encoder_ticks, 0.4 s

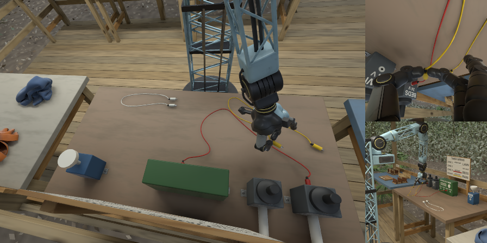R joints 2 68 21 104 -14 -5 -125, 693 262 89, 20 36 -91, -81 58 5, 6, tips 0 -17 160, 30 95 176, 0 12 161, -30 94 176. Torso joints 813. Camera 967 37 698, -48 -17 -86, -13 98 -13
2066,2819,2284,3235,1886,1992,622,6,0,-17,160,30,95,176,0,12,161,-30,94,176,813

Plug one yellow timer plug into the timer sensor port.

2147,2800,2269,3291,1984,1935,588,0,0,2,147,30,95,176,0,-15,142,-30,94,176,813
